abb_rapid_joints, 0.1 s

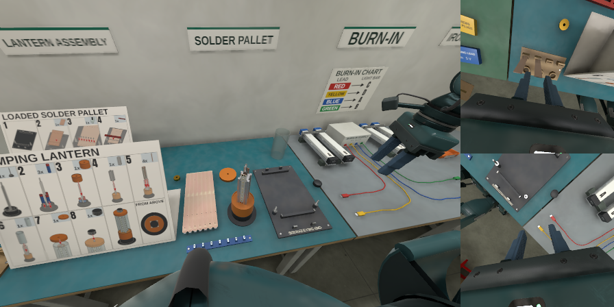R joints 129 98 -108 111 -79 104 -43, 329 -456 1000, 8 17 -98, 86 -51 -1, 46. L joints 122 88 -121 72 -89 91 -17, 361 641 918, 0 -1 -100, 0 -100 1, 28. Torso joints 340. Base. Camera 113 -15 1277, 75 -14 -64, -18 -98 0
T_ROB_R: MoveAbsJ [128.7,98.0,-107.7,110.5,-79.0,103.9,-43.2], vmax, fine, tool0;
T_ROB_R: g_MoveTo 45.7;
T_ROB_L: MoveAbsJ [122.0,87.8,-121.4,71.6,-88.7,91.1,-16.8], vmax, fine, tool0;
T_ROB_L: g_MoveTo 27.6;
Set_torso [339.7];
Set_base [0.0,0.0,0.0];

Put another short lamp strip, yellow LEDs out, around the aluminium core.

T_ROB_L: MoveAbsJ [121.4,88.0,-121.6,71.7,-88.5,90.3,-16.8], vmax, fine, tool0;
Set_base [0.1,0.2,0.0];
